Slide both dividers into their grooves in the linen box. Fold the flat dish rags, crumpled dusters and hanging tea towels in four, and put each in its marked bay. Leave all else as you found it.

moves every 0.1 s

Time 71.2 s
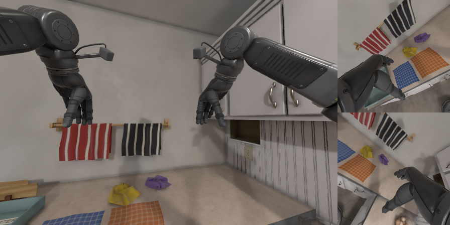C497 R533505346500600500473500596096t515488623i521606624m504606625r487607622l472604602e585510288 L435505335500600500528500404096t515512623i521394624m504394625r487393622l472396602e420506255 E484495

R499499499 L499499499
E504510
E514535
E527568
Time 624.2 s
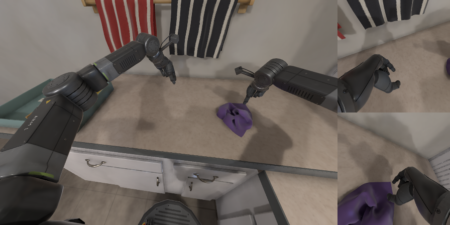C544 R605598372500600500563500577021t515522624i515572625m506544574r490540566l479540559e618546277 L508577389541589481485486402019t515477624i515430625m507456575r490460566l479461560e430551320 E508542

R499511504500515500500
R500516504500514500500e487503515
R500517503499511500500
R499513501500509500500
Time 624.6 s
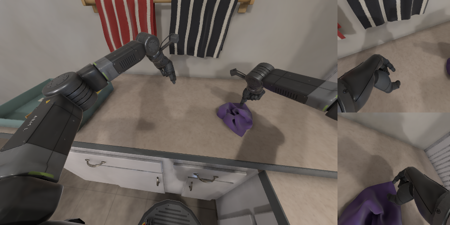C544 R605604373500600500576500565021t515522624i515572625m506544574r490540566l479540559e614547282 L508577389541589481485486402019t515477624i515430625m507456575r490460566l479461560e430551320 E508542

R499507500500505500500
R499502499
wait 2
R499499499
R499501499
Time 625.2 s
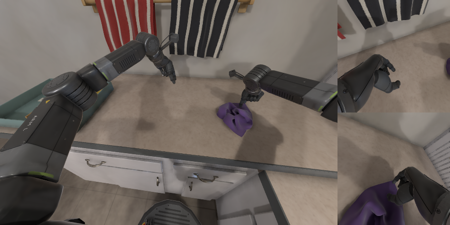C544 R605605373500600500578500563021t515522624i515572625m506544574r490540566l479540559e613547283 L508577389541589481485486402019t515477624i515430625m507456575r490460566l479461560e430551320 E508542

R499502499
R499502499
R499502499
R499503499
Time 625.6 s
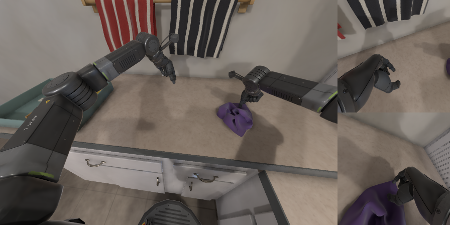C544 R605606373500600500578500563021t515522624i515572625m506544574r490540566l479540559e613548283 L508577389541589481485486402019t515477624i515430625m507456575r490460566l479461560e430551320 E508542

R499503498
R500502498
R500502499
R500503499
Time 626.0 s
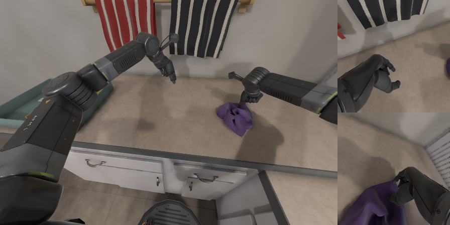C544 R605607374500600500578500563021t515522624i515572625m506544574r490540566l479540559e613549283 L508577389541589481485486402019t515477624i515430625m507456575r490460566l479461560e430551320 E508542

hold
hold
hold
Ri499499500
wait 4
Rt501504500i501496500
Rt501512498i502489498m500500498r500501498l500500498
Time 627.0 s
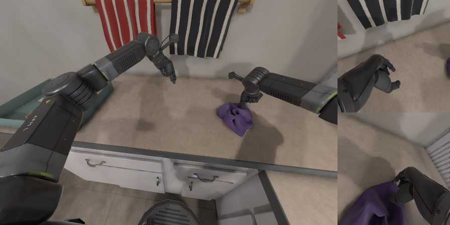C544 R605607374500600500578500563020t515522624i515571625m506544574r490540566l479540559e613549283 L508577389541589481485486402019t515477624i515430625m507456575r490460566l479461560e430551320 E508542

Rt502520495i503481495m500500497r500500497
Rt501519495i502482495m500500497l501500497
Rt501514496i501488496m500500497r500500497
R499501499t500504500i500497500m500500497r500500497l501501498
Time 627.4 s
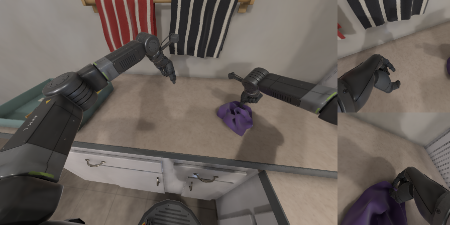C544 R605608374500600500578501563000t516539621i517555621m506544571r490540563l479540557e613549283 L508577389541589481485486402019t515477624i515430625m507456575r490460566l479461560e430551320 E508542

Rt500500501i500500501m500500497l500500498
Rt500498501i500502501m500500497r500500497l500500498
R500502499t500497501i500502501m500500497l500500498
R500503499t499496502i499503502m500500497r499501498
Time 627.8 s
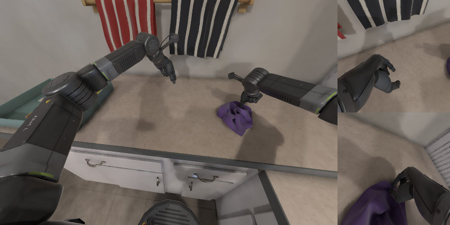C544 R605608374500600500578500563000t516539621i517556623m506544567r491540560l479540554e613549283 L508577389541589481485486402019t515477624i515430625m507456575r490460566l479461560e430551320 E508542

Rm500500499r499501500
R499503498t500494502i499506502m500500502r500500502l500500502
Rt500493502i499507502m500497505r500501505
Rt500492502m500500507r500500505l500499505
